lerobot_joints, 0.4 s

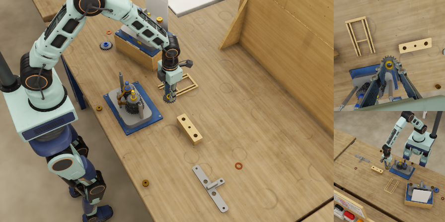R joints 16 35 -3 105 3 39 -24, 493 -150 153, 1 0 -100, 6 -100 0, 26. Torso joints 451. Base. Camera 28 -932 1301, 29 50 -81, 87 -50 0
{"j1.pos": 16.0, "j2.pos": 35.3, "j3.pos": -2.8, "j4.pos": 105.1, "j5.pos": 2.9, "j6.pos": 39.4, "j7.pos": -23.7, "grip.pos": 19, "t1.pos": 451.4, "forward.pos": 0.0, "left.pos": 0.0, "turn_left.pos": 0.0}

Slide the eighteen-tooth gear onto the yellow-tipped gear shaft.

{"j1.pos": 12.0, "j2.pos": 21.4, "j3.pos": -2.7, "j4.pos": 120.4, "j5.pos": 1.6, "j6.pos": 38.8, "j7.pos": -20.6, "grip.pos": 0, "t1.pos": 451.5, "forward.pos": 0.0, "left.pos": 0.0, "turn_left.pos": 0.0}
